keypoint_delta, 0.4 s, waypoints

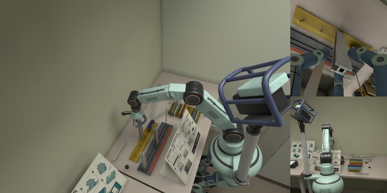R -125 1051 761, 0 100 0, 45 0 89, 38, tips 0 -27 146, 23 14 147, -23 14 147. Base. Camera 1266, -6 72 69, 100 8 0

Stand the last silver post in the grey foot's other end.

R500528500502500504498500496t500499500i500500500m500500500 B500500500
